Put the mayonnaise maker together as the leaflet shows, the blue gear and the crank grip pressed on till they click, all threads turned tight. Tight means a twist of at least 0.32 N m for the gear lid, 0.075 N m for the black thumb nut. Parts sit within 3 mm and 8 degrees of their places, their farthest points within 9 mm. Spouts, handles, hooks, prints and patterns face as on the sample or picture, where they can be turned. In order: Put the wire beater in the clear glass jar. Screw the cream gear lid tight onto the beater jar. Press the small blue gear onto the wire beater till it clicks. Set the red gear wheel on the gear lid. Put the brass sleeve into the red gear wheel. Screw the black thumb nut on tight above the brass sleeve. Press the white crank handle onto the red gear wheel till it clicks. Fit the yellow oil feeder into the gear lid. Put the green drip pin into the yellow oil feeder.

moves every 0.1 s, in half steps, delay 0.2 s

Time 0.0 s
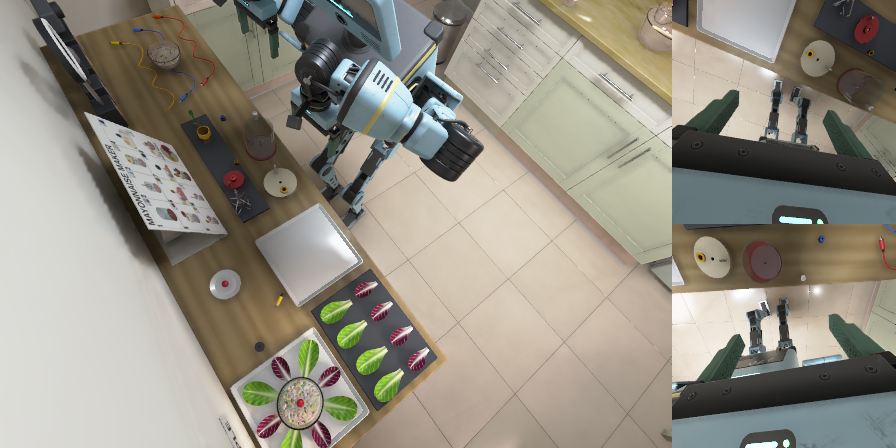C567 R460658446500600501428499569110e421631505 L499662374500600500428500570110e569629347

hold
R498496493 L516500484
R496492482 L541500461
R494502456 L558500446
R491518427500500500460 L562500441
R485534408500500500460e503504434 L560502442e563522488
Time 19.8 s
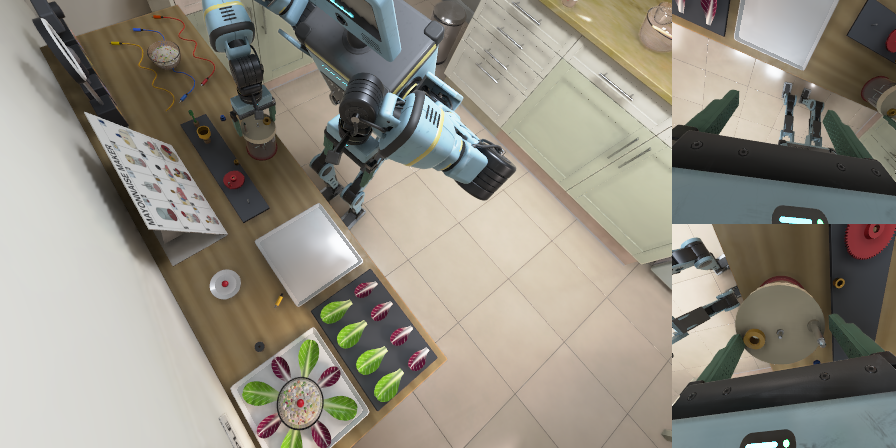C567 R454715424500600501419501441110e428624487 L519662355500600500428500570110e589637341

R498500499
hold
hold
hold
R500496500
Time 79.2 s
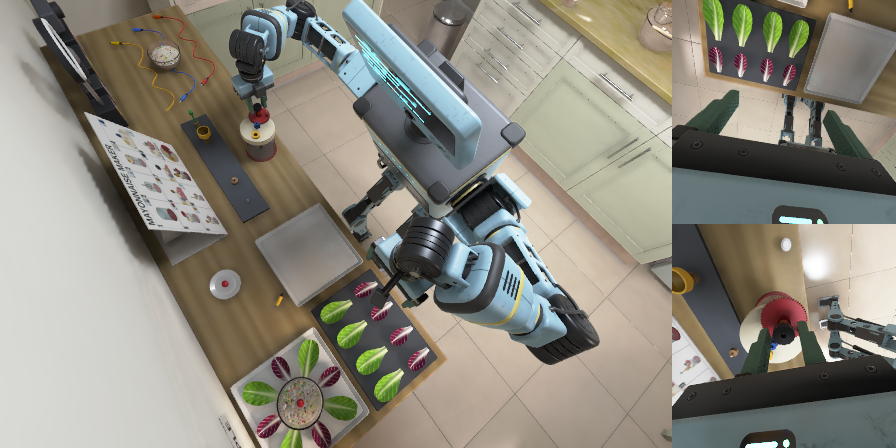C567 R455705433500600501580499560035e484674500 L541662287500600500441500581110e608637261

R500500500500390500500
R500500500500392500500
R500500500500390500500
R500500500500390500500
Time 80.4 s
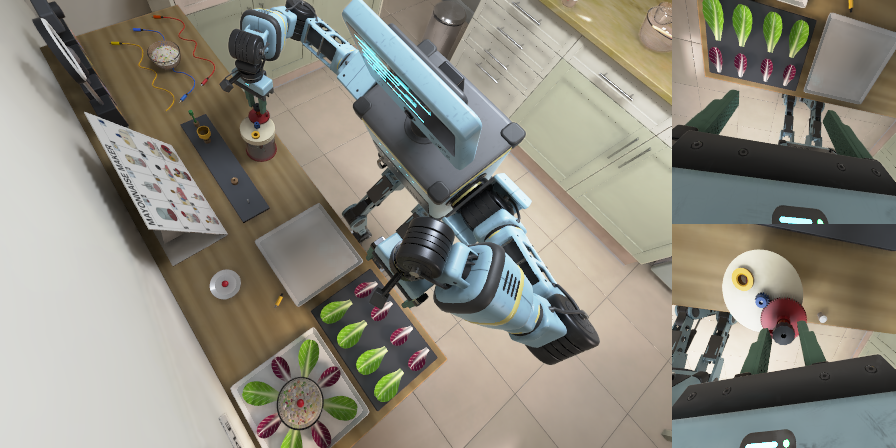C567 R455705433500600501415500553034e483674500 L541662287500600500441500581110e608637261

hold
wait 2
R500504500500516500500
R500506500500536500500
R500506500500564500500
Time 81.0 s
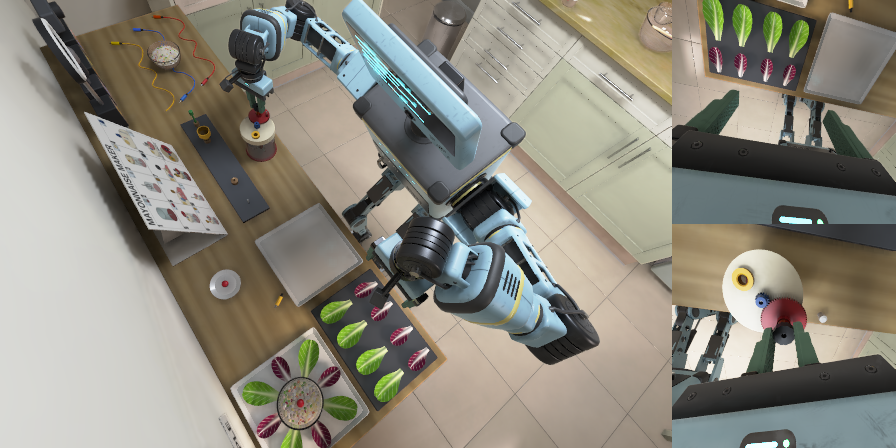C567 R455705433500600501416500555025e483675500 L541662287500600500441500581110e608637261

R500506500500590500500
R501506498500604500500
R501506498500606500500
R500508500501606498500
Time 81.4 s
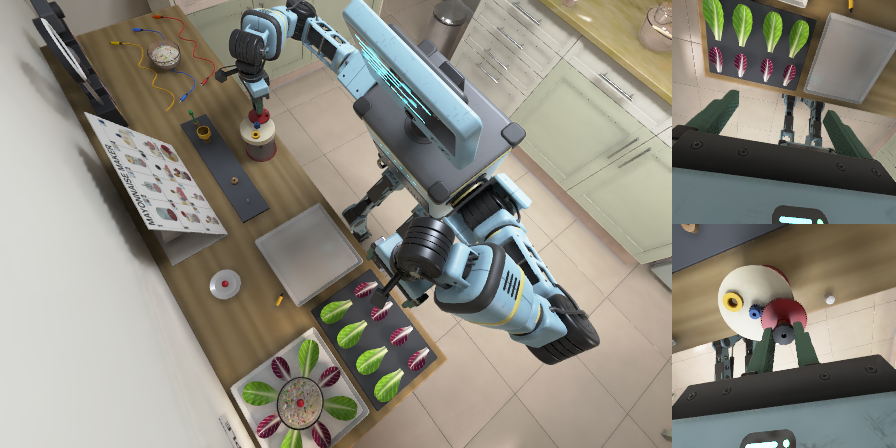C567 R455705433500600501456499590025e483674500 L541662287500600500441500581110e608637261

R500508500501604498500
R500506500500604500500
R500506500500606500500
R500506500501606498500
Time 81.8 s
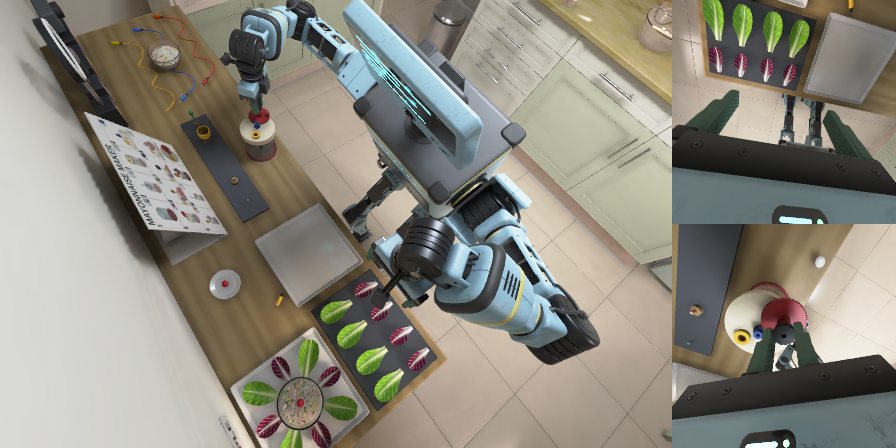C567 R455705433500600501533499595025e483674500 L541662287500600500441500581110e608637261

R500506500501604498500
R500508500500606500500
R500508500500606500500
R500506500501606498500
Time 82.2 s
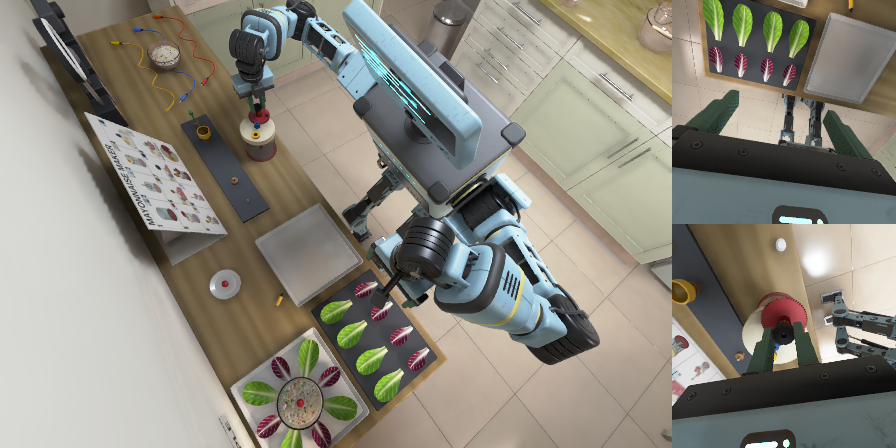C567 R455705433500600500585500552025e484674500 L541662287500600500441500581110e608637261

R498506499501606498500
R500506500500604500500
R500508500500606500500
R500508500500606500500
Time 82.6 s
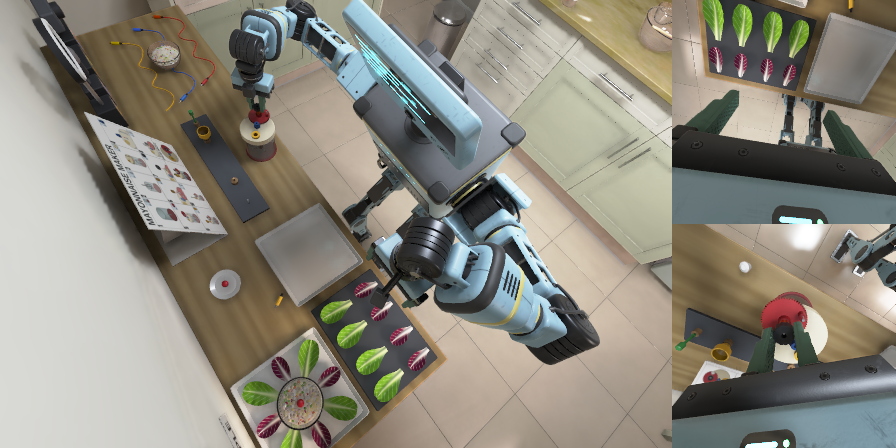C567 R455705433500600501597500476025e483675500 L541662287500600500441500581110e608637261

R500508500500606500500
R500508500500606500500
R500506500500604500500
R500508500500604500500
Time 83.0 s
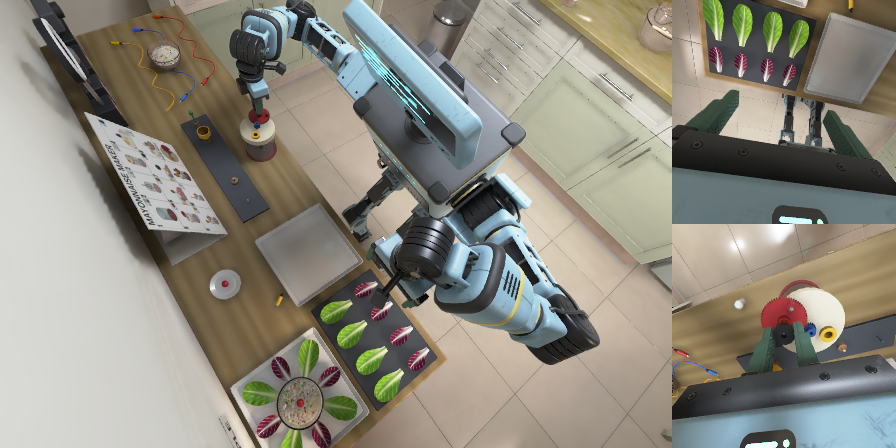C567 R455705433499600501551501414025e483674500 L541662287500600500441500581110e608637261

R500508500500606500500
R500508500500606500500
R500508500500606500500
R500508500500606500500
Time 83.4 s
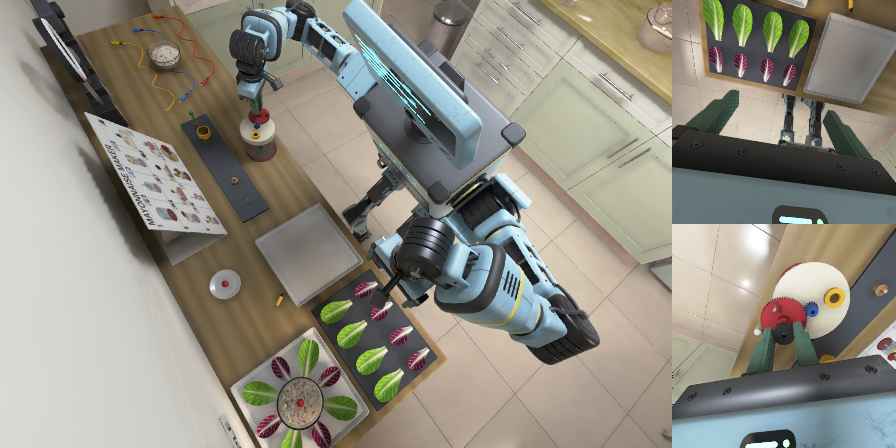C567 R455705433499600501466501406025e483675500 L541662287500600500441500581110e608637261

R500508500500606500500
R500508500500604500500
R500506500500600500500
R500504500500578500500
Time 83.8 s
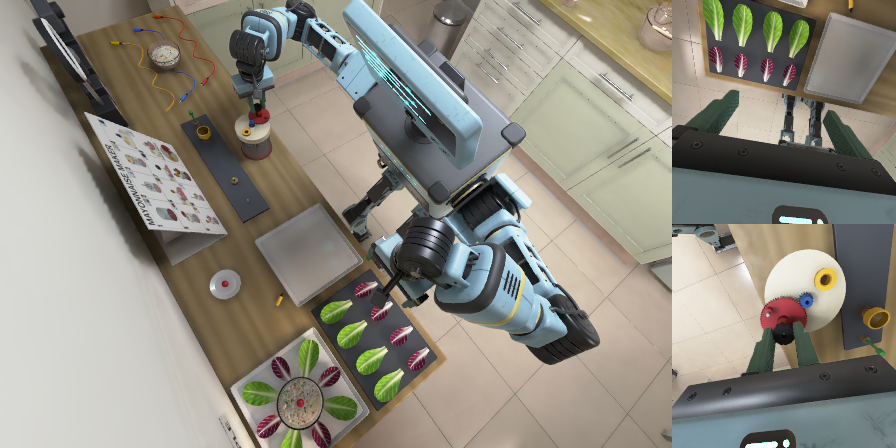C567 R455705433500600501414500449025e483675500 L541662287500600500441500581110e608637261

R500502500500550500510
R501502498500524500500
R501502498500508500500
R500500500
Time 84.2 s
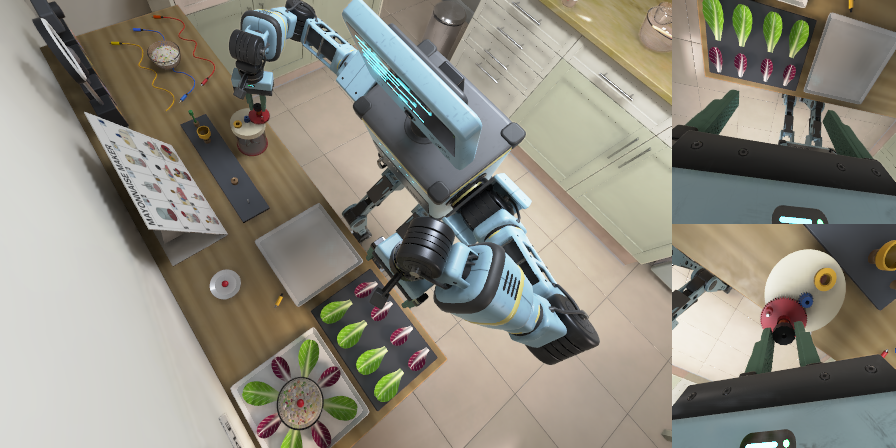C567 R455705433500600502400500504027e483675499 L541662287500600500441500581110e608637261

hold
hold
R500500500500472500500
R500500500500442500500
R498500499500432500500
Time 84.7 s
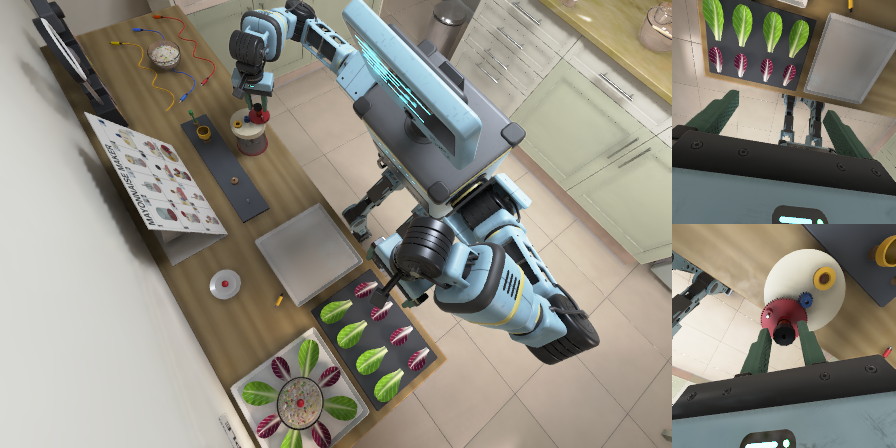C567 R455705433500600502400500505035e483675499 L541662287500600500441500581110e608637261

R498500499500436500500
R500500500500460500500
hold
hold
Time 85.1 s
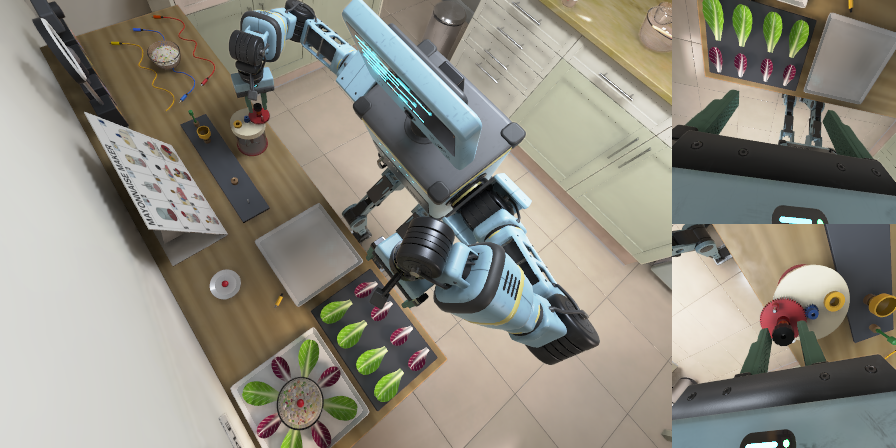C567 R455705433500600502409501459035e483676499 L541662287500600500441500581110e608637261

R500500500500500500465
hold
hold
hold
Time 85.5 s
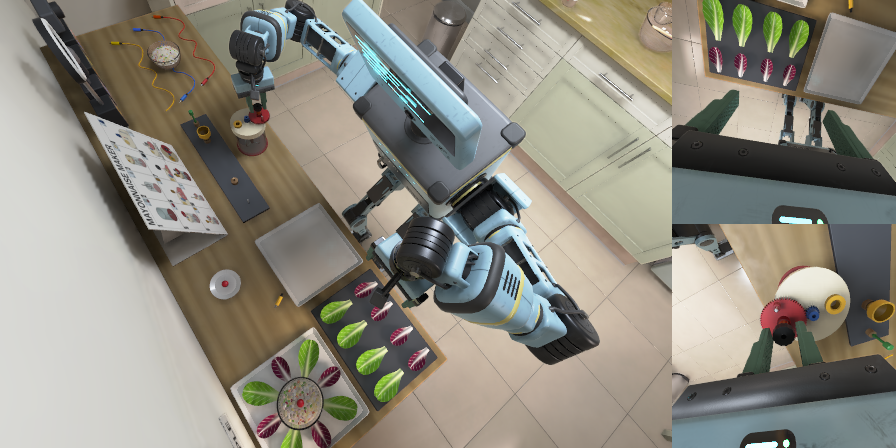C567 R455705433500600502410501457025e483675499 L541662287500600500441500581110e608637261

R500502500
R500508500
R500516500500502500500
R500518500500514500500
R500518500501524498500
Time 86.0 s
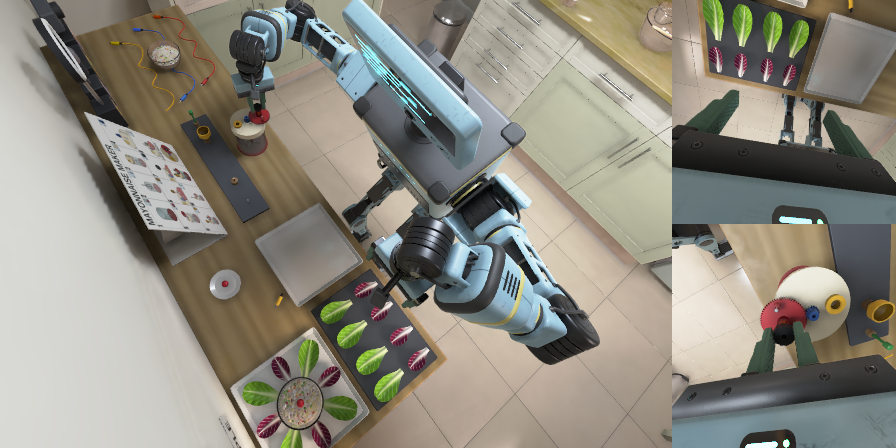C567 R455705433500600501410500457025e483675500 L541662287500600500441500581110e608637261

R498518499501518498500
hold
hold
R498510499
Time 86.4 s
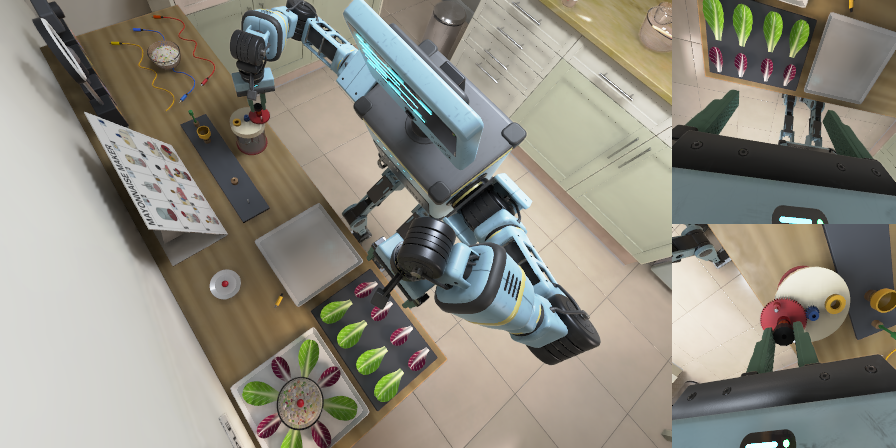C567 R455705433499600501406500467025e483675500 L541662287500600500441500581110e608637261

R498504499
R498502499
R500500500500502500515
hold
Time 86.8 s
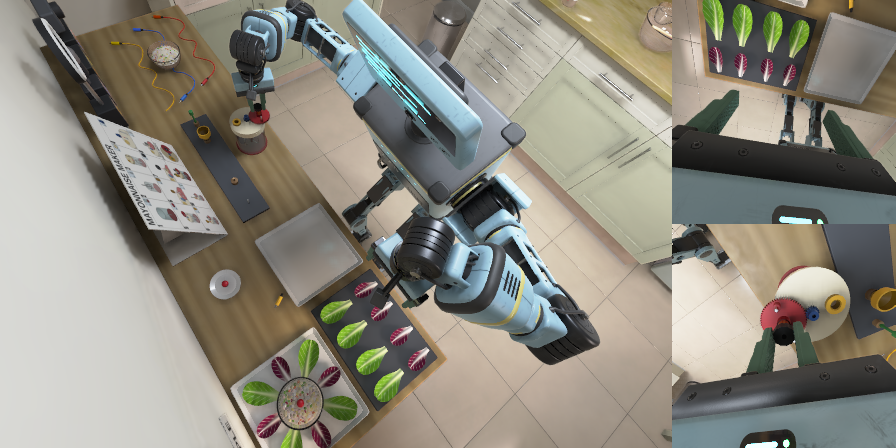C567 R455705433500600501405500467025e483675499 L541662287500600500441500581110e608637261

hold
hold
R500496500
R500484500
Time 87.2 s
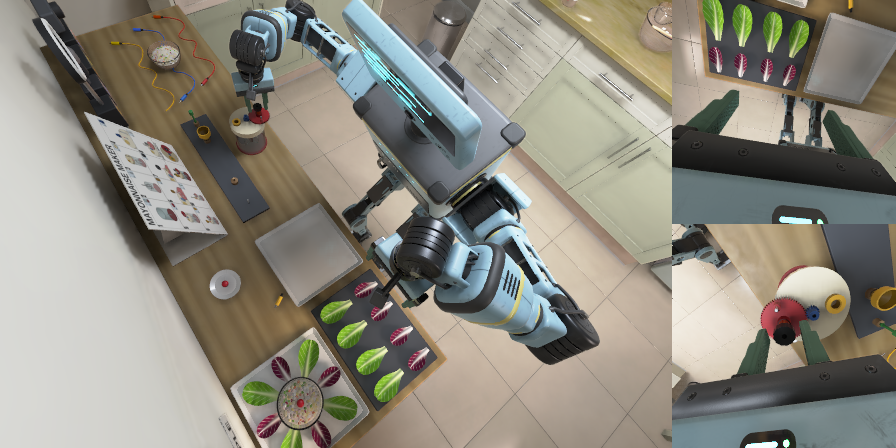C567 R455705433500600501405500468040e483675499 L541662287500600500441500581110e608637261

R499472504
R488476528500502500500
R480494552500506500500
R475530568500508500500
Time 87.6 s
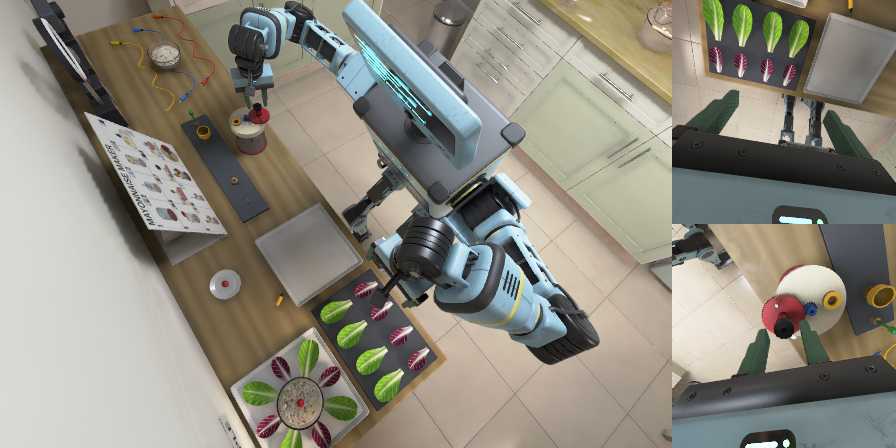C567 R455701434500600501405500468040e482676498 L541662287500600500441500581110e608637261

R472562569500508500495
R474582563500508500500e553450524
R478590554500508500500
R482592540500508500500
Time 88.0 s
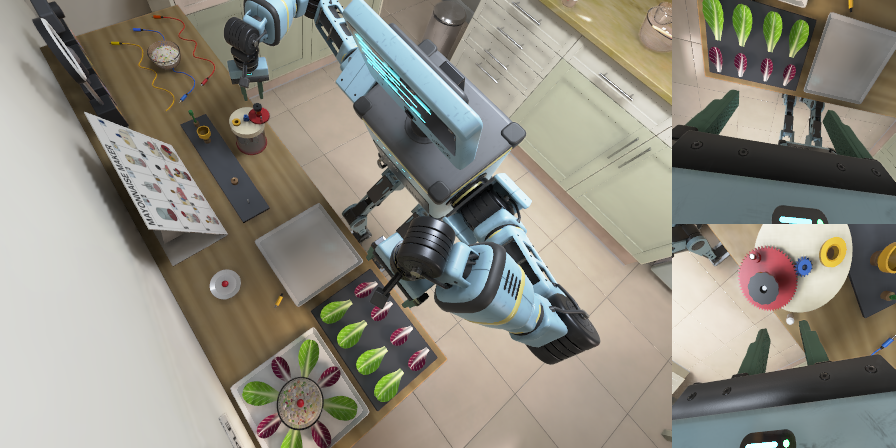C567 R449710448501600502403501474035e496659507 L541662287500600500441500581110e608637261

R488586528500508500500
R496564513499506502500
R499540504
R500518500500502500500
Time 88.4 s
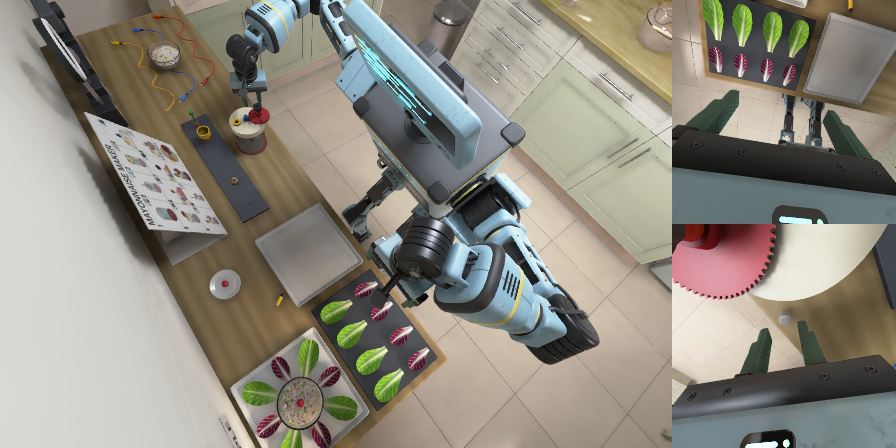C567 R446729456501600501402501480035e499656508 L541662287500600500441500581110e608637261

hold
hold
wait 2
R501510498500498500500
R501520498
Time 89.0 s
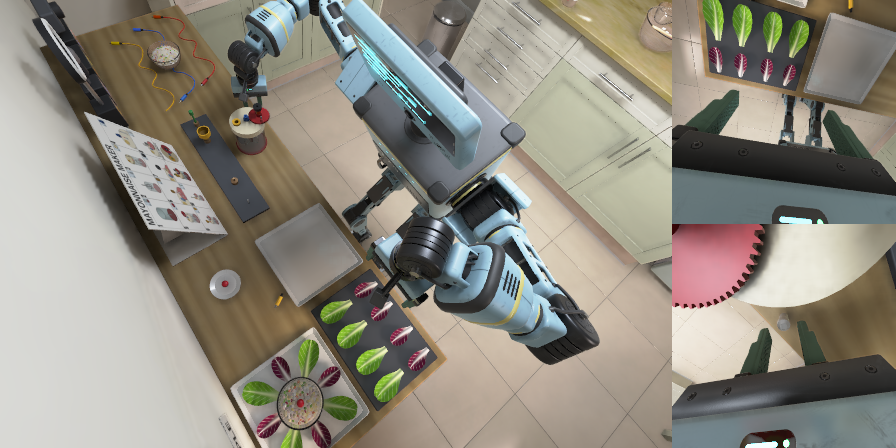C567 R446733456501600501402501481035e498657508 L541662287500600500441500581110e608637261

R500528500
R500528500
R500522500
R500514500
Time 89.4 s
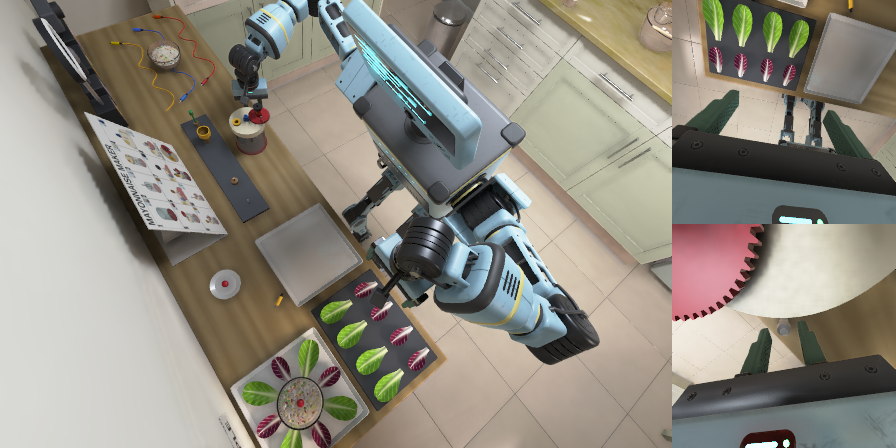C567 R447736456501600501402501480035e497658508 L541662287500600500441500581110e608637261

R500508500
hold
hold
R500500500502498501465
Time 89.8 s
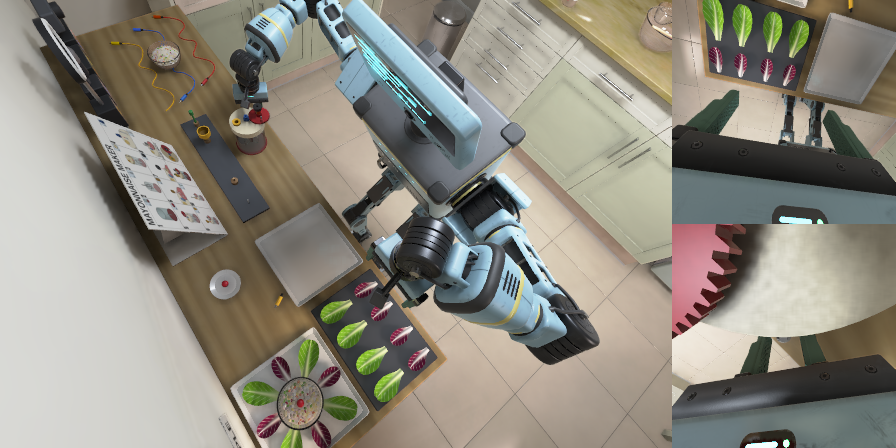C567 R447740456501600501402501480035e497659507 L541662287500600500441500581110e608637261

hold
R500500500500500500500
hold
hold
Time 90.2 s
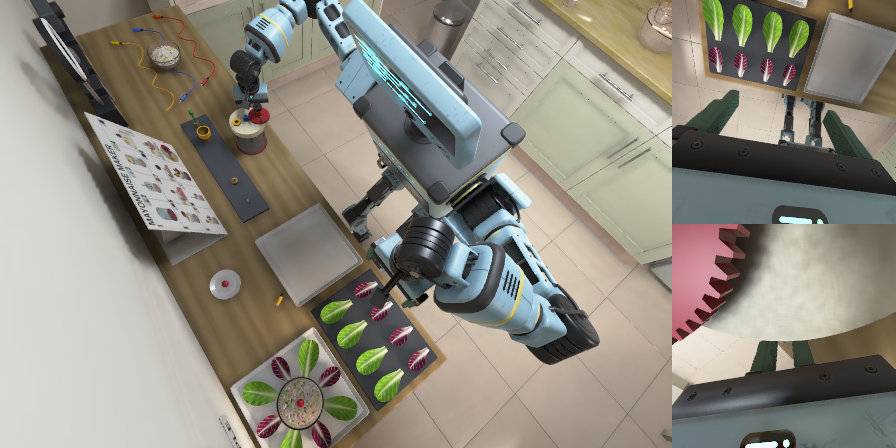C567 R447740456501600501402501479017e496659507 L541662287500600500441500581110e608637261

hold
R500482500
R502464501500498500500
R502464501500484500500
R500470500500470500500e507500504
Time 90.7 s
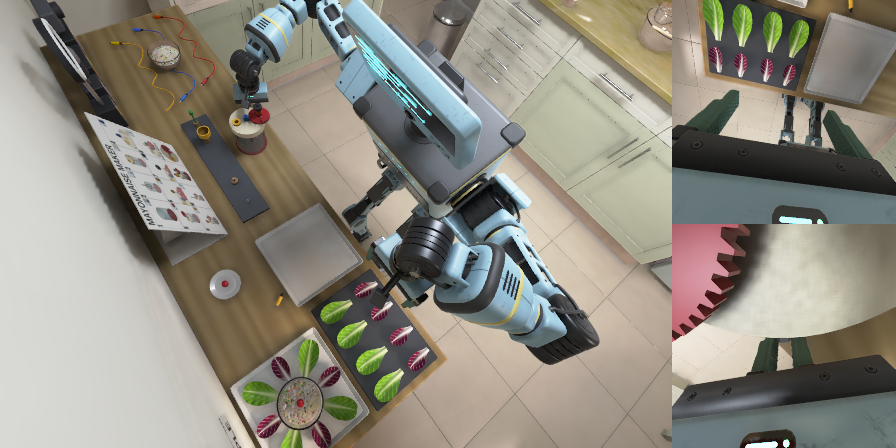C567 R447738456501600501402501480017e497658508 L541662287500600500441500581110e608637261

R498474499500464500500
R499476497500462500500
R501474498500460500500
R501474498500462500500
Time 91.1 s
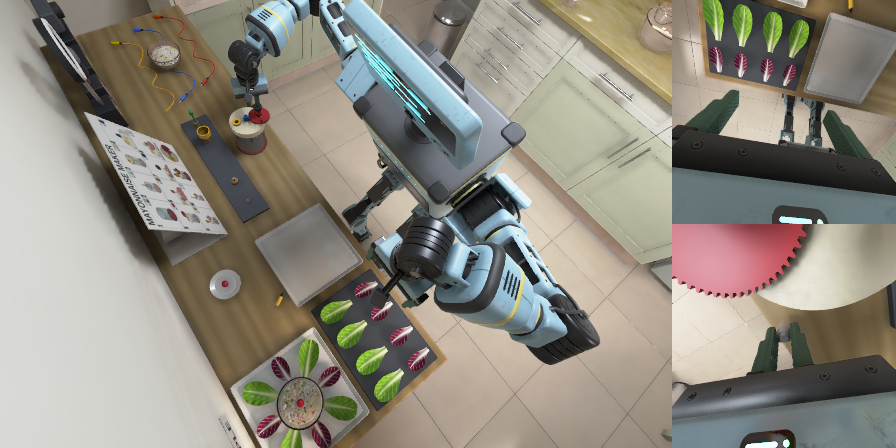C567 R447731456500600501408501462017e499657508 L541662287500600500441500581110e608637261

R500474500500462500500
R501474498500462500500
R501474498500462500500
R501474498500462500500
